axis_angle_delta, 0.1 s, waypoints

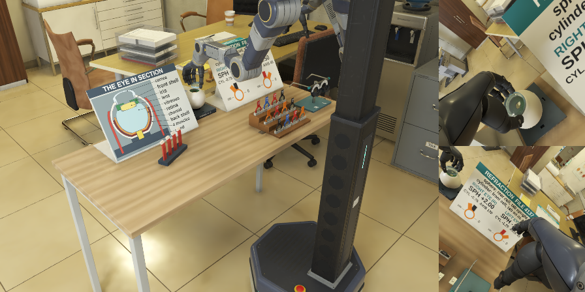R 349 -349 348, 0 0 -100, 100 0 0, 96, tips 15 -12 123, 21 106 124, 4 106 125, -13 107 122, -28 104 102. L 641 5 149, -1 0 -100, -96 29 1, 48, tips 16 -17 124, 21 -80 125, 4 -79 125, -12 -73 122, -28 -75 110. Base. Camera -599 1264 891, 56 -64 -52, -76 -65 -2

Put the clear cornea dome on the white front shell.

right position: 0.0 0.1 0.0; rotation: -0.69 -0.70 0.16 0.1
left position: 0.9 0.5 -1.0; rotation: 0.20 -0.44 0.87 0.8; gripper: 3.4; thumb: 0.1 -1.3 -0.2; index: 0.0 0.9 -0.1; middle: 0.0 0.5 -0.1; ring: 0.0 0.0 0.0; little: 0.0 0.0 0.0
base: 0.0 -0.1 0.0
